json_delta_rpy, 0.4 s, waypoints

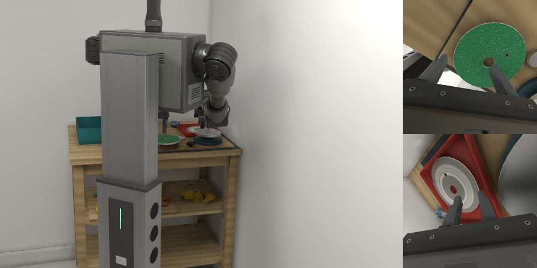R 680 61 61, 47 23 -85, -76 -37 -53, 32. L 390 172 79, 0 0 -100, 91 -42 0, 83. Base. Camera -1404 -827 651, 89 38 -27, 40 -91 4

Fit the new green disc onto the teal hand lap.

{"right": {"position": {"x": -32.0, "y": -21.8, "z": 76.1}, "rotation": {"roll": 12.6, "pitch": -23.3, "yaw": -1.1}}, "left": {"position": {"x": -0.6, "y": -0.3, "z": 0.1}}, "base": {"forward": -0.1, "left": 0.0, "turn_left": 0.0}}
